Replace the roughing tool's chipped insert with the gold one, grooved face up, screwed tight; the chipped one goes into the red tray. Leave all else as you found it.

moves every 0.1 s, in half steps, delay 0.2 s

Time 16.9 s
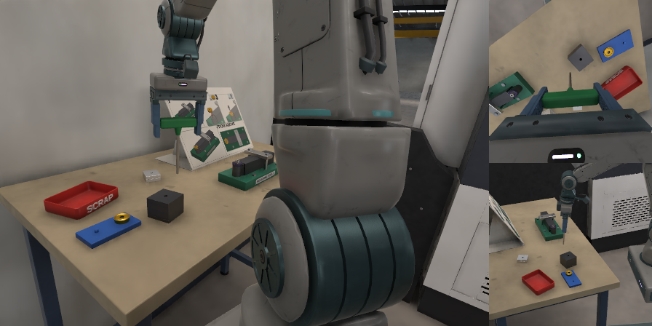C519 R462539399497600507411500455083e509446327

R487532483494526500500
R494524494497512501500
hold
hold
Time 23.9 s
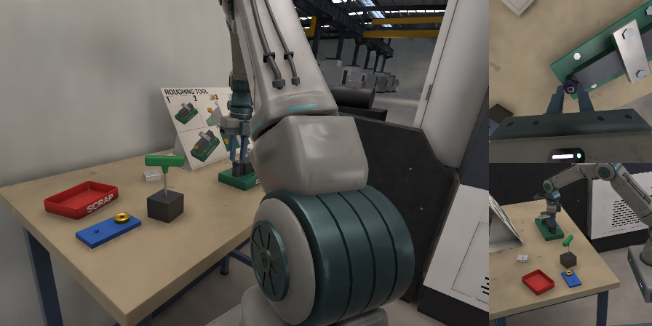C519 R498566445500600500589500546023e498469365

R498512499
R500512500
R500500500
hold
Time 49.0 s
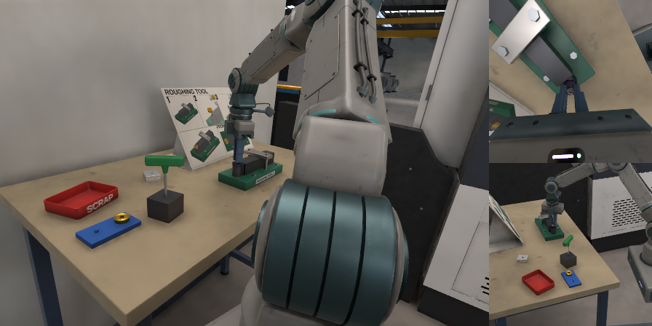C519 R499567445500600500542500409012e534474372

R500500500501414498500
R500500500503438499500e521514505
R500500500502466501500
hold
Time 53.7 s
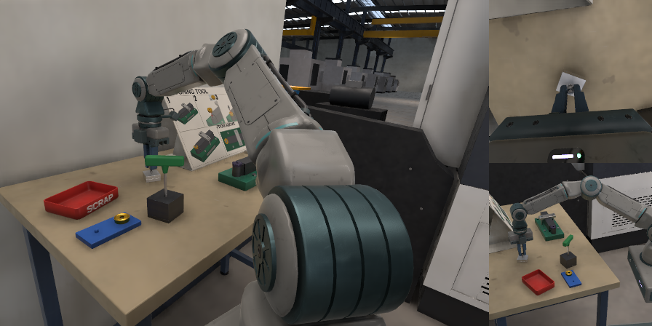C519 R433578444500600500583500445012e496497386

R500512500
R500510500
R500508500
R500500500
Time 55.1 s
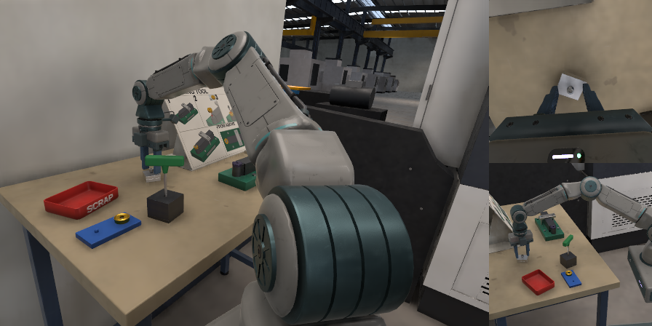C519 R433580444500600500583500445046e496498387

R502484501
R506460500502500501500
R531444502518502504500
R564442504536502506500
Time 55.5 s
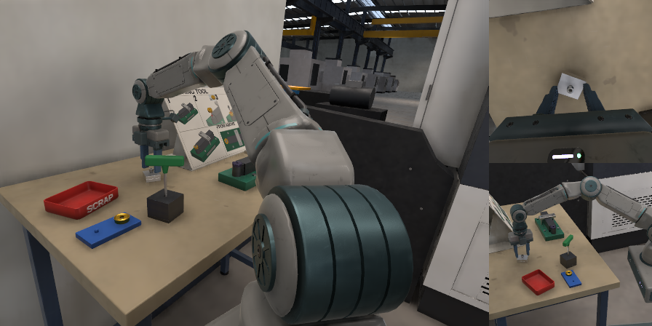C519 R433578445500600500583500445046e496498387

R597448502543502505500
R613460499540502501500
R620472498527504495500
R625476495513506488500
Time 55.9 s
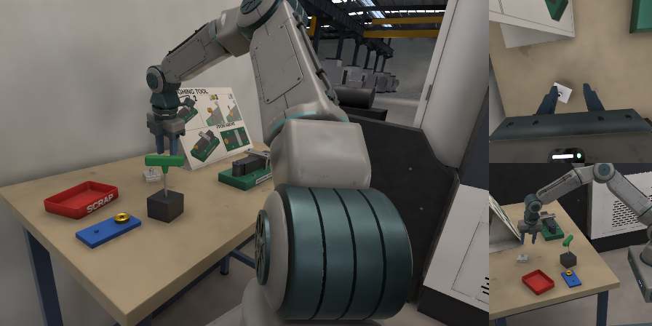C519 R448567445497597524582516445046e508479378

R625478493500506481500
R626482492495506479500e540474470
R620486490495506479500e538480475
R613492491494506481500
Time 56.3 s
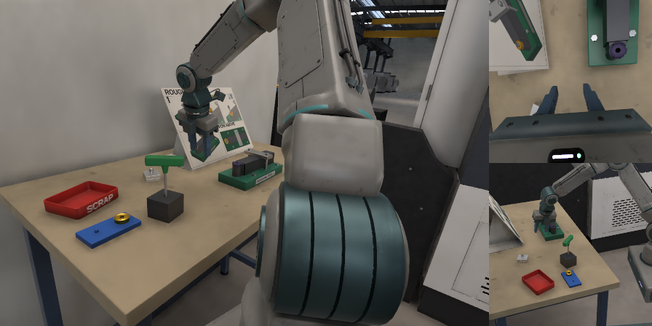C519 R474562444507594532582513444046e519466365

R587502493494504487500
R555514494494504492500
R527514497
R508508501
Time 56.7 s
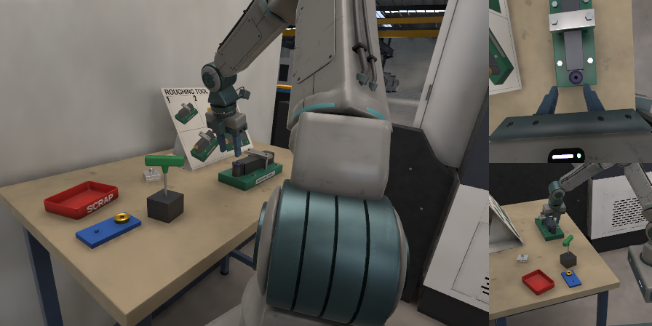C519 R495561442518594528581502441046e526462361

R502502501
hold
hold
hold
R502514505
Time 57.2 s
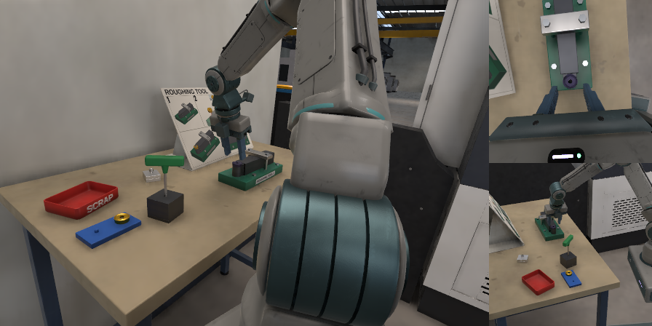C519 R497562442520594527580501440046e526463361

R506528508
R507536511
R507532511
R504520506501500498500
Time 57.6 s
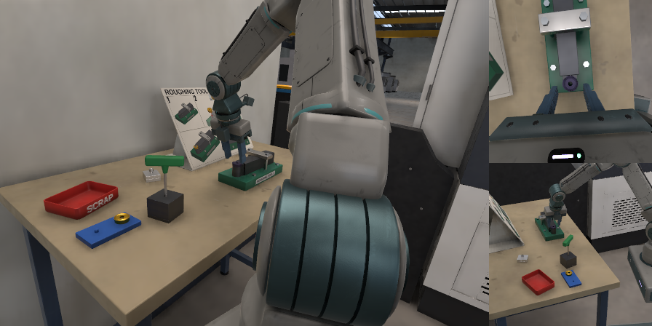C519 R497566443520594527580500440046e526464363

hold
hold
hold
R502500501500500500460
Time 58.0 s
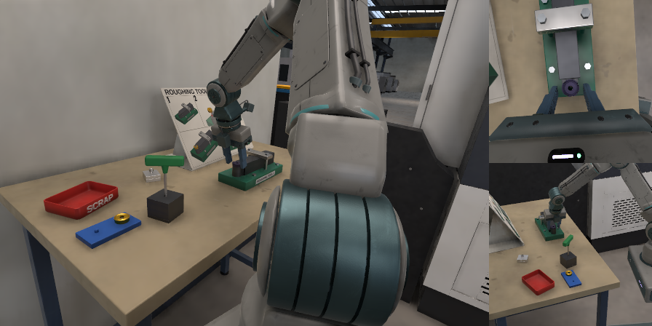C519 R498570444520594527580500440046e526466365

R500500500500500500460
R500500500500500500460
hold
hold
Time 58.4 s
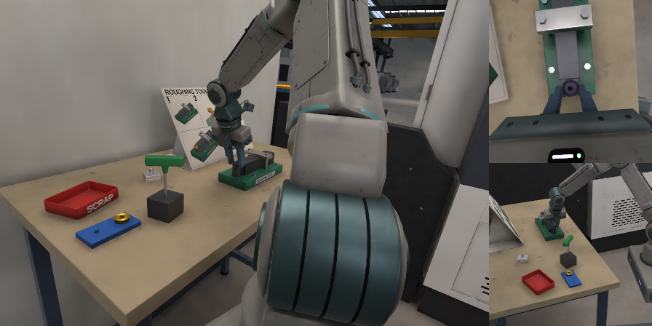C519 R498570444520594527580500440030e526466365

hold
R500482500
R494464498500498500500
R471456486497486501500
R444462474497474501500
R412478460497460501500
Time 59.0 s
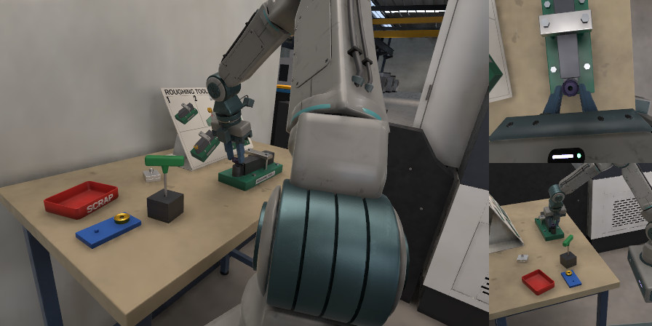C519 R497565444520594527581500441030e526465364

R392492451498450499500
R383504446498446499500e482498498
R381506445497444501500
R381506445499444502500
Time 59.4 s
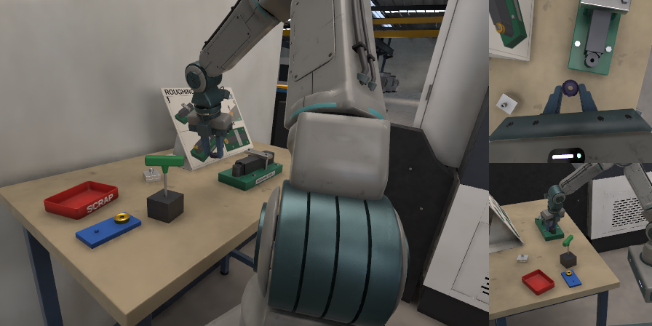C519 R478561435511595530595499469030e523462360

R380508445499446502500
R381510445502448501500
R383510446502450501500
R383510446502456501500e460520522
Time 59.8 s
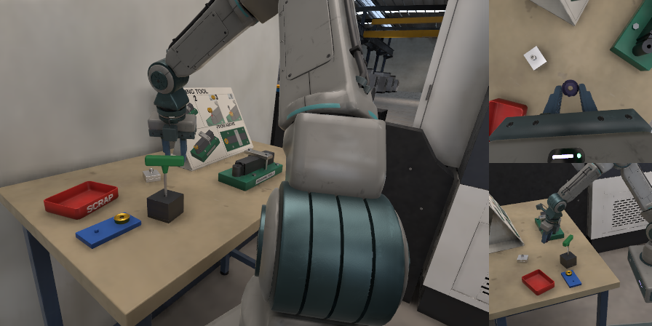C519 R453563424498595531600500508030e518462361

R384512444501464503500e452524523
R383514446501476503500e439524517
R388516445502484501500e428526513
R395518448e425528509
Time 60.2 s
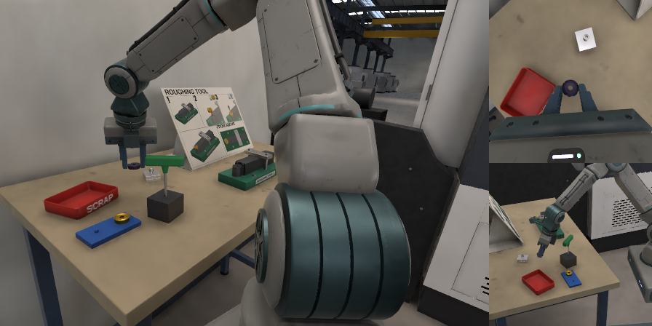C519 R429565413488595530593500537030e509466365

R408520455
R435526468
R464528483
R485518495
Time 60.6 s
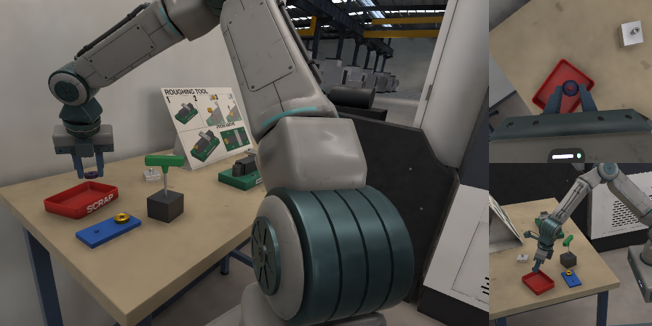C519 R408570403487594530591499541030e494472368

hold
hold
hold
hold
R506514500
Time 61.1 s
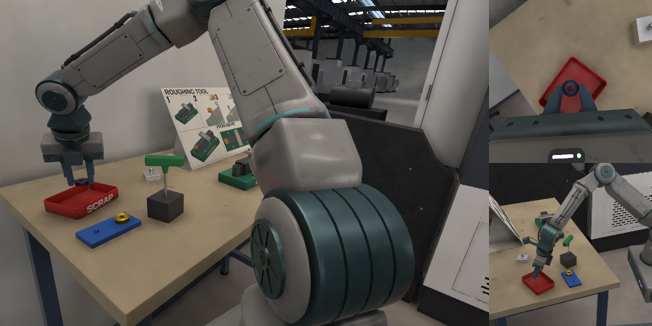C519 R405573401487594531591500541030e489475368

R512530502
R510542501499500502500
R504544501
R503538499
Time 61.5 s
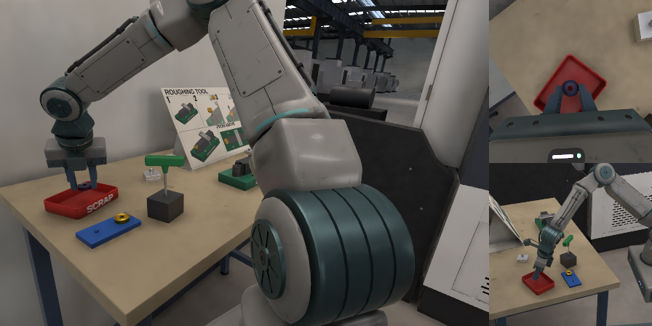C519 R406577402486594531591500541030e488476369

R500524500
R500510500
hold
hold
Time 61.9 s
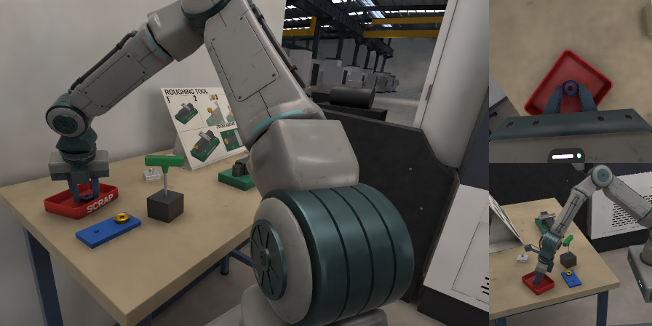C519 R406584402486594530591500541030e487478370

hold
R500500500500500500515
hold
hold
hold
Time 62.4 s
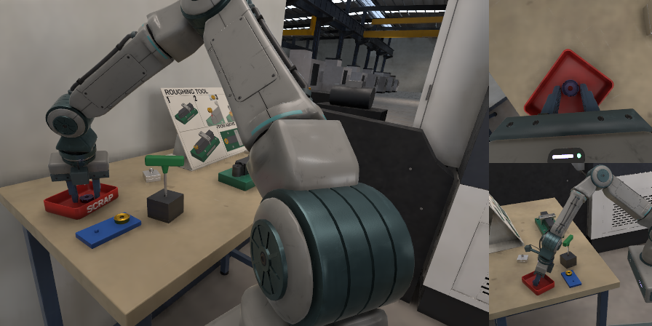C519 R406584401486594530591500541045e486479371

R502486501
R502464501
R503442486500502500500
R510430461500504500500e522458468
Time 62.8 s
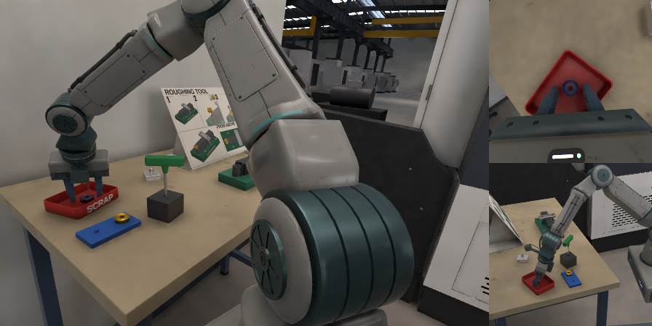C519 R406582402486594530591500541045e487478370

R520440431498508499500e524448456
R539468408498514499500e519444445
R563494406499516497500e521444442
R586508418497518497500e531448441
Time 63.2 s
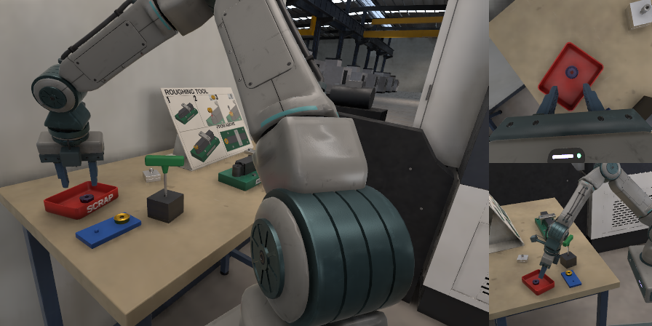C519 R409570392487594531593501537045e491470364

R602514445496518499500e542454447
R606520472498516499500
R588524491498512499500
R558528499498508499500
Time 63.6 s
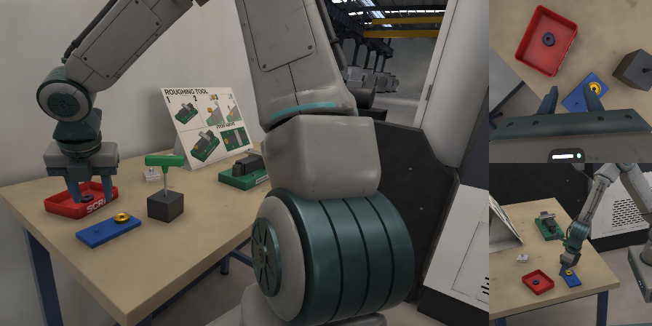C519 R427571377491595531597500526045e497459351

R529524502
R511514500
hold
hold
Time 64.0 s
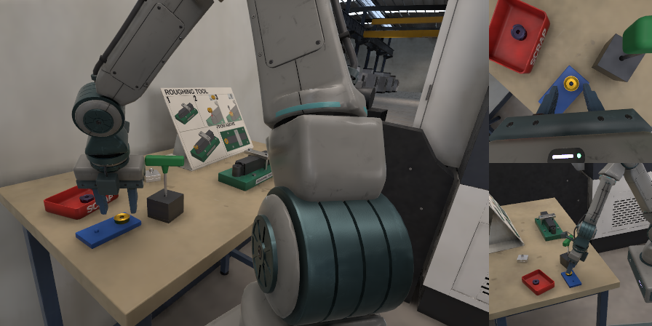C519 R438576376493595531598501521045e502455348

hold
R501502503
R501506504
R500510506
R498510506
R499510504
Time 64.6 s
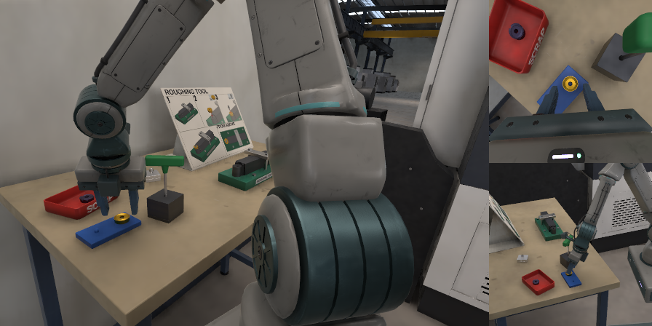C519 R438577376493595531598500521045e501456348

R501510504
R501510504
R499510502
R498510499
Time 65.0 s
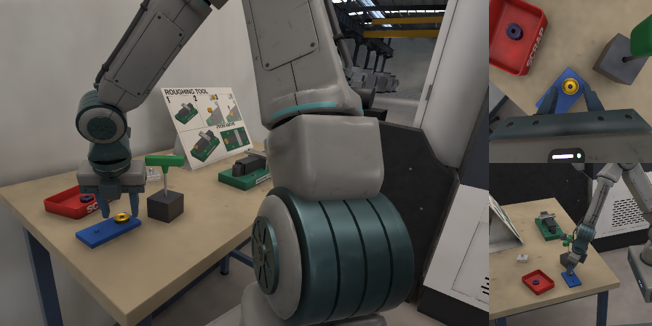C519 R438579377493595531598500521045e500457350

R500510500
R500510500
R500510500
R500510500
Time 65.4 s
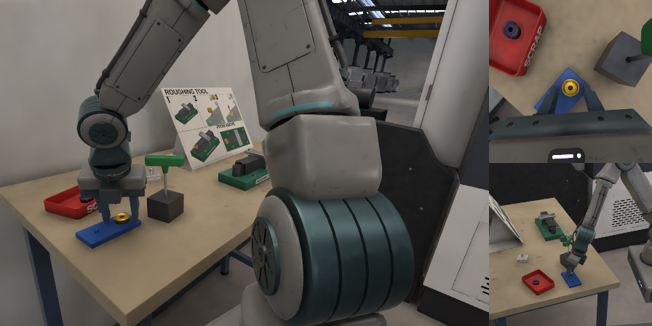C519 R438581378493595531598500521045e499458351

R500510500
R500500500
hold
hold
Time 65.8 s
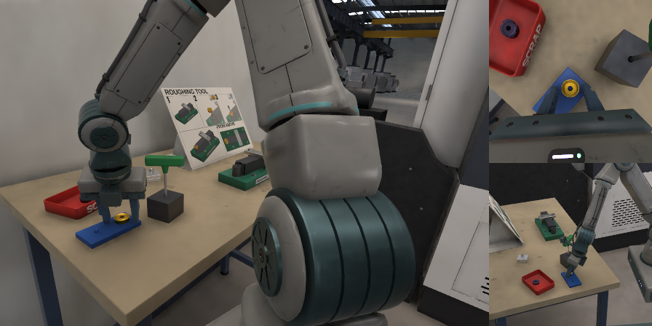C519 R438582378493595531598500521045e498459352

hold
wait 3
R500498500
hold
hold
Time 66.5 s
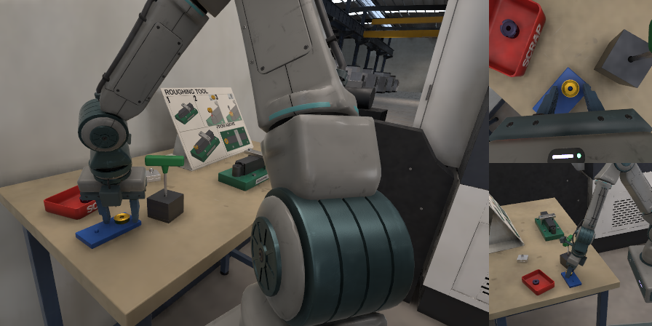C519 R438582378493595531598500521045e498459352

hold
R500500500500500500460
R500500500500500500460
R502500501500500500463
hold
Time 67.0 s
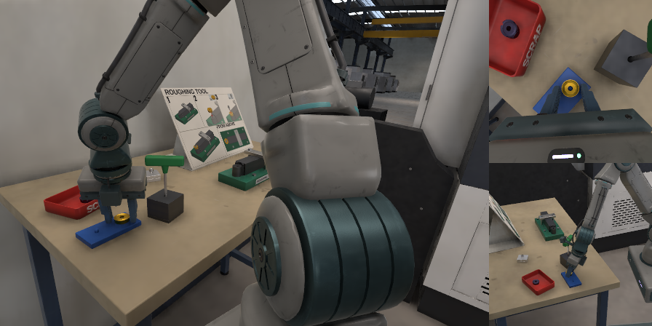C519 R438582378493595531598500521030e498459352

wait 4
R500482500
R499464502
R497448509500504500500
R495444521500508500500
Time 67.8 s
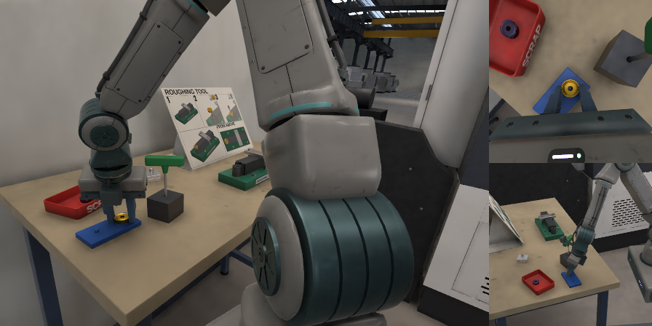C519 R438582378493595531598500521030e499458351

R489436543500512500500
R487432561500516500500
R487428580500522500500
R491430592500524500500
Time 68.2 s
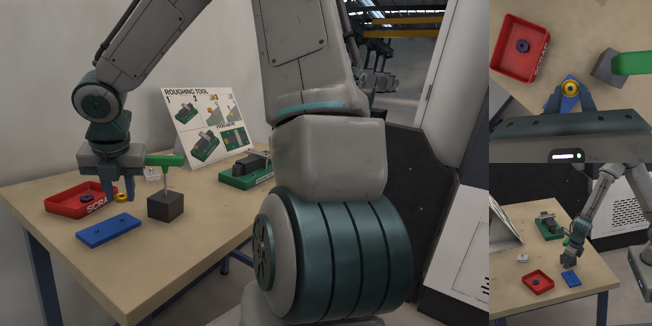C519 R437569382495595531599500516030e504455347

R509438601500526500500
R529448604500528500500
R549456602503526499500e520512526
R562466600503524499500
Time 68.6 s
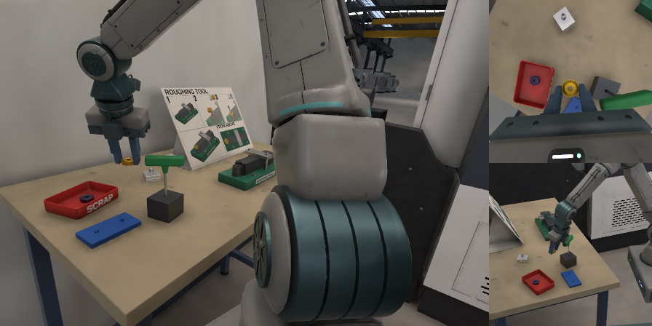C519 R436555401500595531600500499030e506456351

R574476598503524499500
R580482592503524499500
R587490584503524499500
R593496579502526501500
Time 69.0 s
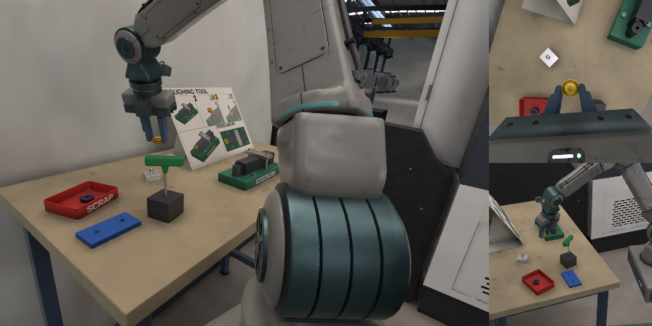C519 R448548422507595531598500480030e511459356

R599510567502528501500
R605522552500528500500
R607538527500528500500e538506507
R604552507500528500500
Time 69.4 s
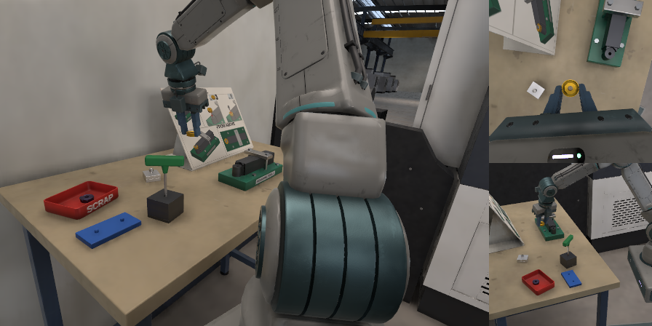C519 R467547438512595530593500462030e516461360

R590560491497524501500
R574556490497520501500
R549550492498512499500
R525542496500506500500
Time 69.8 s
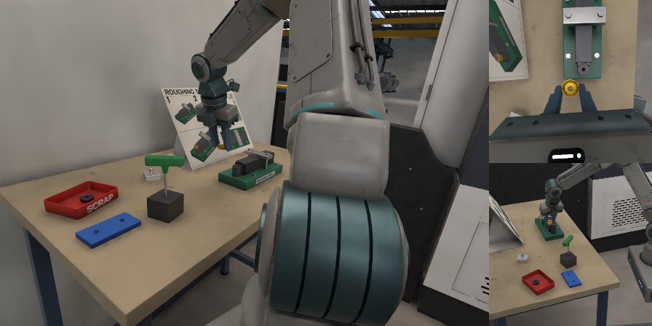C519 R488557441517595526584500445030e523462361

R505526498
hold
hold
R500498500
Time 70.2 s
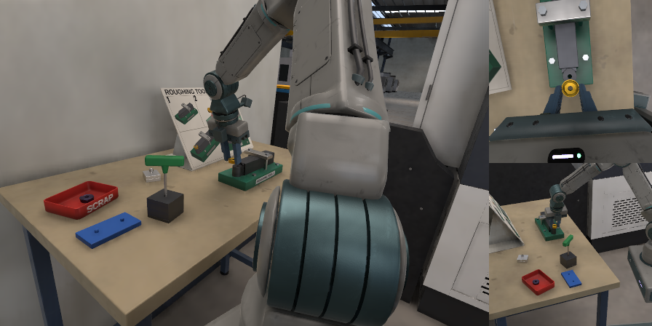C519 R495566440519595525580500440030e525463362

hold
R503500503
R504502506
R506504508
R506506508
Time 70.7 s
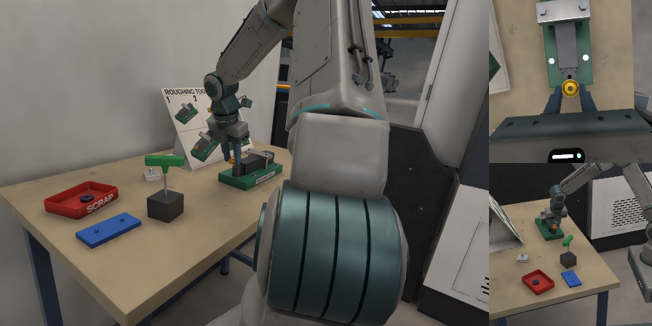C519 R495566440518595525580500440030e525463362

R504504506
R504504506
R504504506
R506506506
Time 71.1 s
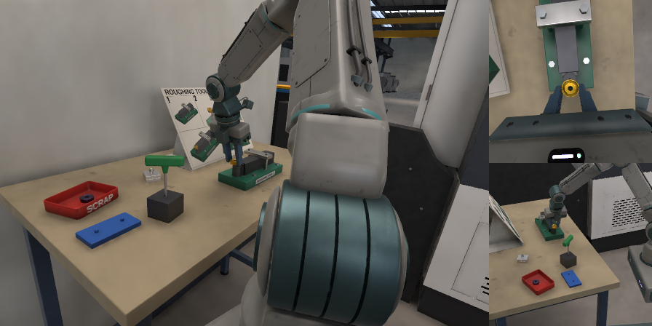C519 R497567442518595525580500440030e526464363

R506504508
R504504508
R503506503
R502508501
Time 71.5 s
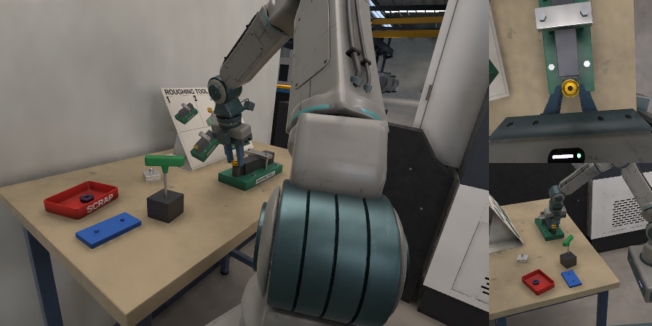C519 R498568443518595525580500440030e526465365

R500508500
R500508500
hold
R500500500
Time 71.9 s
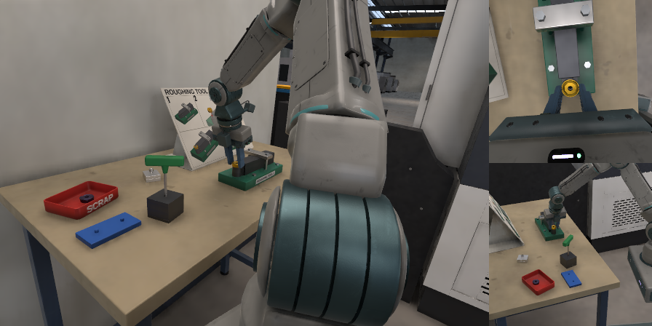C519 R498570444518595525580500440030e526466365

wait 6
R504500501
R505500504
R506500506
R504500506
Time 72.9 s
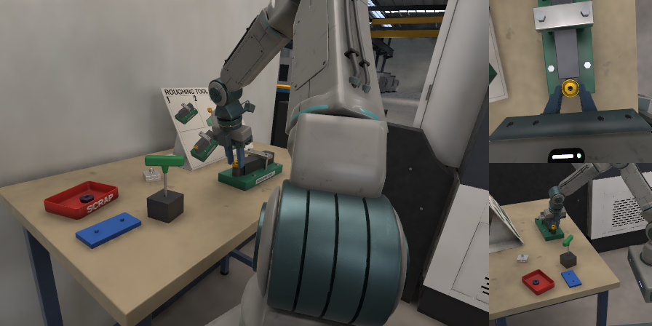C519 R498570444518595525580500440030e526466365

R500500500
hold
hold
hold
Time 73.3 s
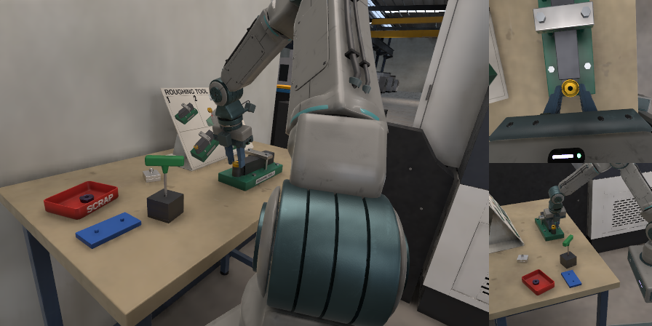C519 R498570444518595525580500440030e526467366

hold
hold
R500500500500500500514
hold
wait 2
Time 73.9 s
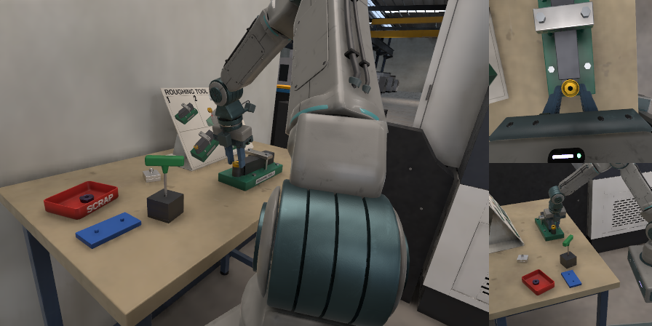C519 R498570444518595525580500440043e526466366

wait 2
R496478501
R483456500502500501500
R444456502506498506500
R403472504510494514500
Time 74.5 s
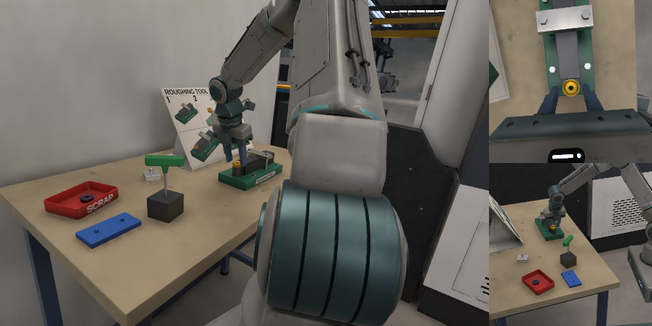C519 R498567444518595525580500440044e526466365

R377490507510494519500
R370498507508494520500
R369506505504494518500
R370508503498494518500
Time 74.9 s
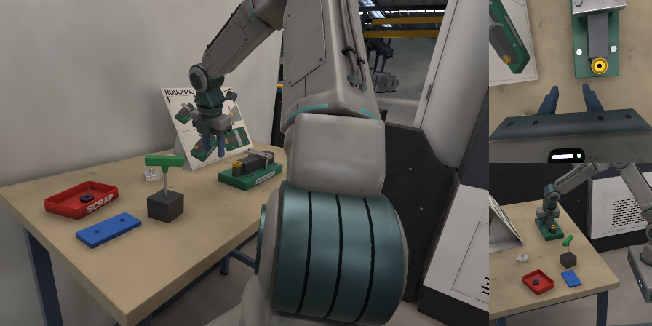C519 R481562445510595531581510443044e521465364

R370512501485496514500
R375516498473496505500
R385526495462496499500
R403534491458496494500
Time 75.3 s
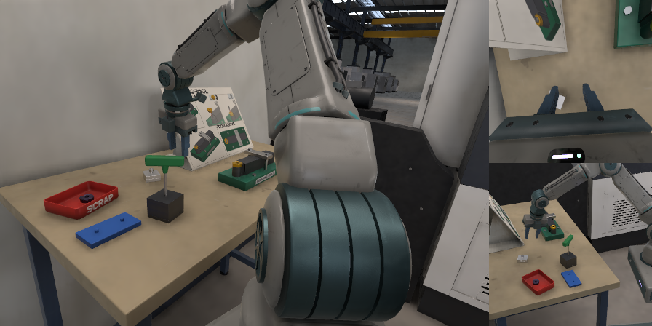C519 R450564446497597525582517445044e512472372

R441540494468498495500
R472540496484500497500
R496524499
hold
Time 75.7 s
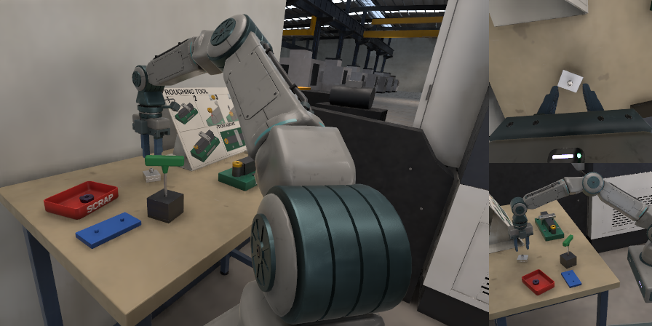C519 R433572445500600501583500444044e496492384

hold
hold
R500500500
R500502500500500500486
R498514499
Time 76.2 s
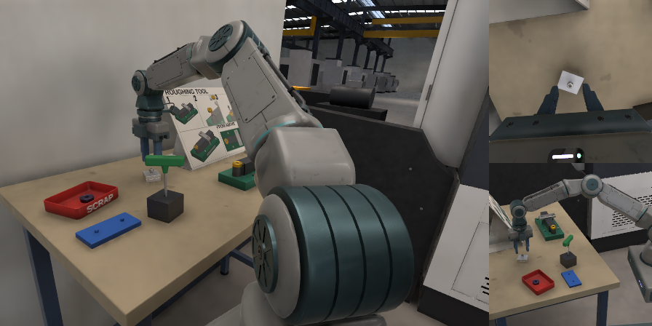C519 R433573445501600500583500444044e494494385

R497526501499500502500e505516510
R498530499
R502526501
hold
